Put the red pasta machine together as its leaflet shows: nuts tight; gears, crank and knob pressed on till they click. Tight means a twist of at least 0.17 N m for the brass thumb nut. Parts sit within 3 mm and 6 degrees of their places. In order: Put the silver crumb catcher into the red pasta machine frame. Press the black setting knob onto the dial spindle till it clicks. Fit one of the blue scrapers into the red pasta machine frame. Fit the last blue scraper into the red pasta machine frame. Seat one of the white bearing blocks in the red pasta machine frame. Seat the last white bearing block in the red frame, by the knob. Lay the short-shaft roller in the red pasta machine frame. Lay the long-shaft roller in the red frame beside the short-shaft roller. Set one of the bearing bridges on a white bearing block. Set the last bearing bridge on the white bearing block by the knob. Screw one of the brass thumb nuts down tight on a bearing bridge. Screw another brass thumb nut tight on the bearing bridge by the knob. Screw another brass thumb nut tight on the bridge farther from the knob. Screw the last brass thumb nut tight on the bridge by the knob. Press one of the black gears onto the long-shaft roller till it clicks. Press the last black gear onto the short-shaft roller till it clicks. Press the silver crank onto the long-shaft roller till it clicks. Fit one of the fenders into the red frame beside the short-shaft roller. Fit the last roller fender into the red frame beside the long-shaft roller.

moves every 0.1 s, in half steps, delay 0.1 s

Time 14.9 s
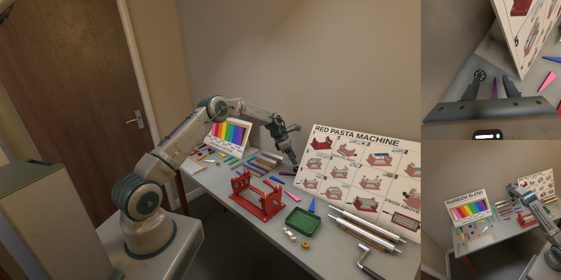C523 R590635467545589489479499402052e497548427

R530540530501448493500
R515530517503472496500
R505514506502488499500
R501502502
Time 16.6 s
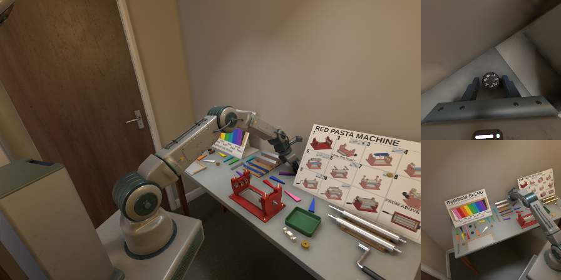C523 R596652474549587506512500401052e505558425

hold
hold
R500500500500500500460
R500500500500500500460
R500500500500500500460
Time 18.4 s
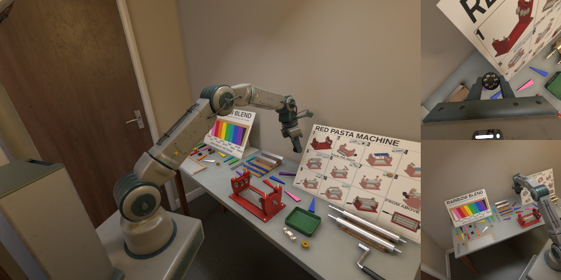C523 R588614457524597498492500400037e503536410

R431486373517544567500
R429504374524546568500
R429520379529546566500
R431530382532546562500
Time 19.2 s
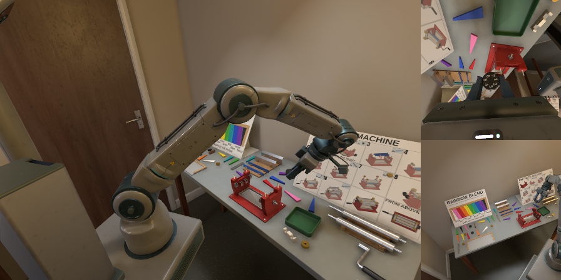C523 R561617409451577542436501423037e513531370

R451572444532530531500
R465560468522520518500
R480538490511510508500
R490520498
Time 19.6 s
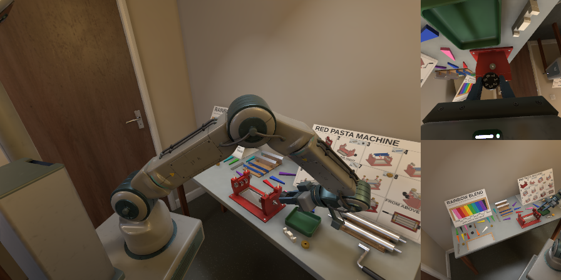C523 R553630397448553566421500438037e518540354

R497506499501500502500
hold
hold
hold
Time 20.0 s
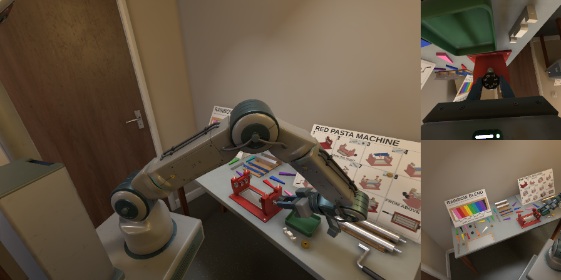C523 R551633396448550569420500440037e519542352

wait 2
R500506500
R501514502
R501524502501500497500
R500530504
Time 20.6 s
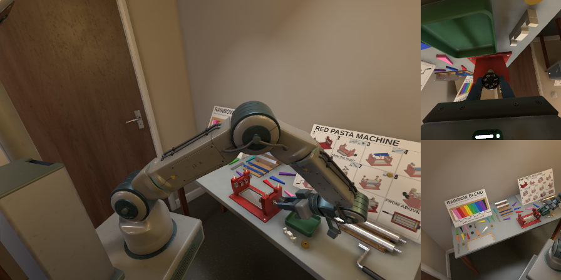C523 R551635396448550569420500440037e520543352

R496528506
R494522510
R491512513
R487506515
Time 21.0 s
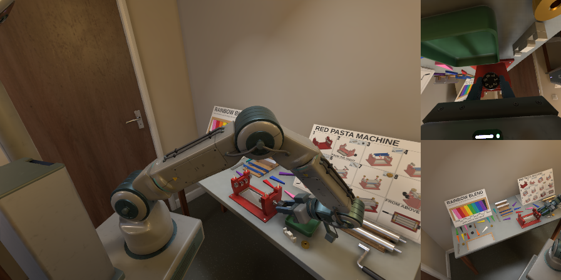C523 R550641397448550570420501440037e521546352

R489502514
R492500511
hold
R495502509
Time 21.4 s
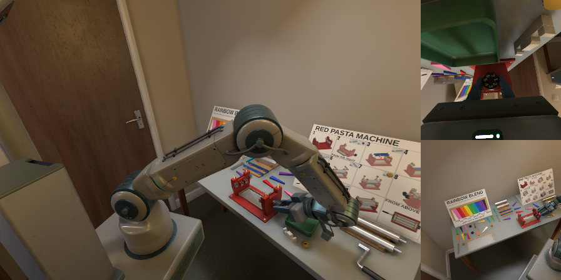C523 R548641399449550570420501440037e521545353

hold
hold
R499502503
R496502506
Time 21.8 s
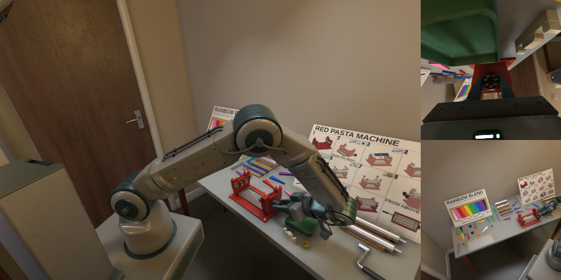C523 R548641400448550570420501440037e521545353

R494502510
R493502512
R493502512
R491502513
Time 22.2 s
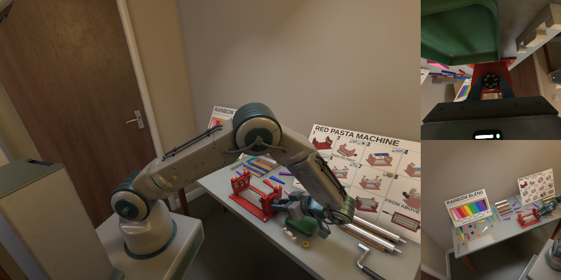C523 R547641401449550569420501440037e521544354

R491502513
R491502513
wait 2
R494502510
R494502507
R499502503
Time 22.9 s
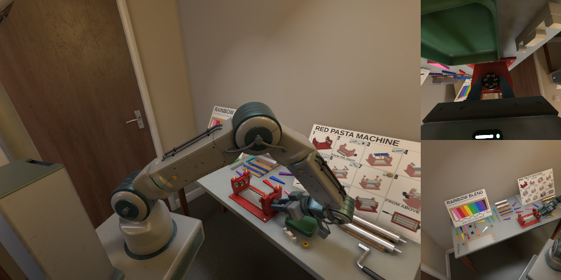C523 R547641401449551569420501440037e520543354

R502502499
R505502496
R506502493
R506502493
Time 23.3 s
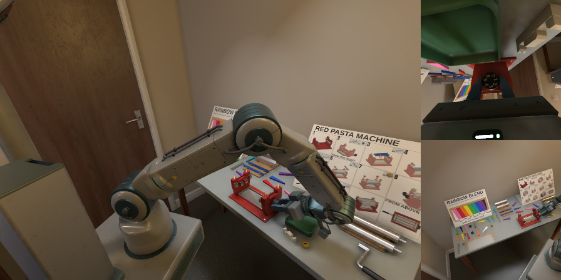C523 R547641401448550569420501440037e521544354

hold
R503502496
hold
hold
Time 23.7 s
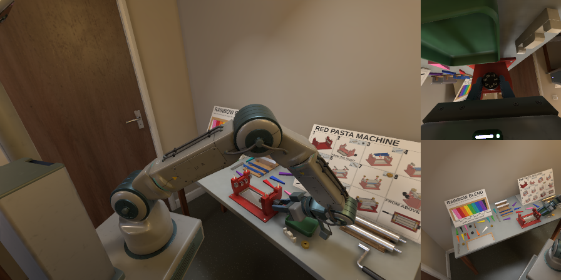C523 R548641400448550569420501440037e521545353

R500502500
R497502504
R494502507
R493502512
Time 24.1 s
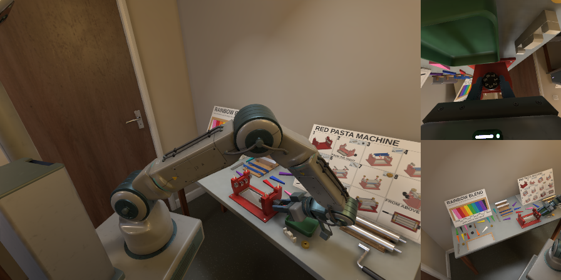C523 R548641400449550570420501440037e521545353

R491502513
R491502513
R490502516
R490502516
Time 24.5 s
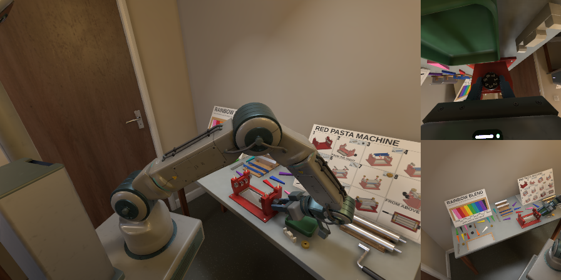C523 R547641401449551570420501440037e520544354

hold
R488502517
hold
hold
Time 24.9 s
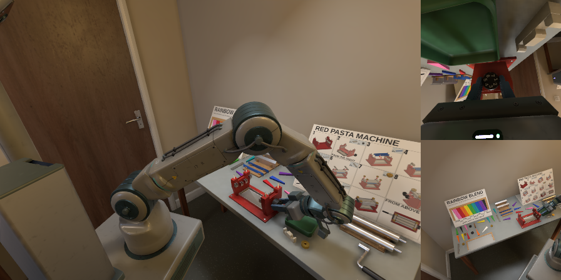C523 R547641401449551569420501441037e520543354

R491502513
R494502510
R499502503
R502502499
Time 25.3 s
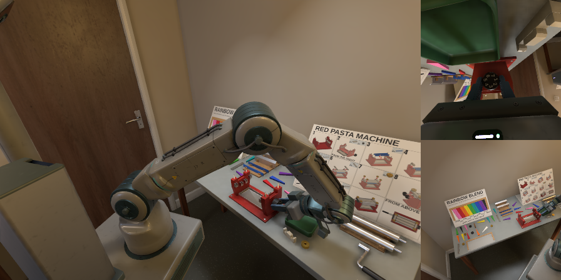C523 R547641401449551569420501440037e520543354

R505502496
R506502493
R507502492
R507502492500500500500
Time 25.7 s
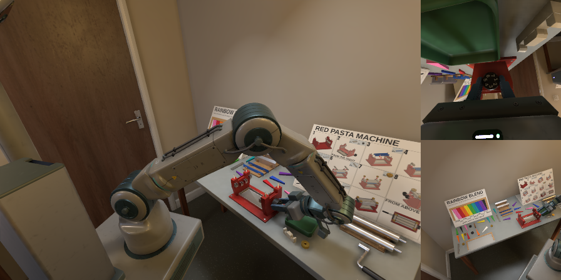C523 R547641401448550570420501440037e521544354

hold
hold
R506502495
R503504496498500501515
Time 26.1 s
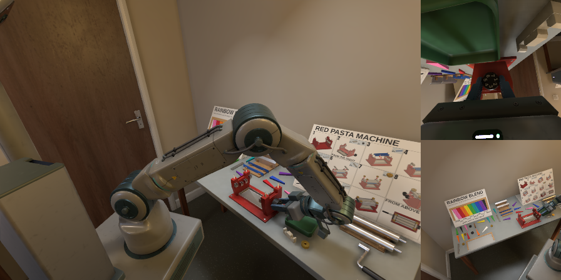C523 R547641401448550570420501440037e521544353

hold
R502502499500500500500
hold
R498498505
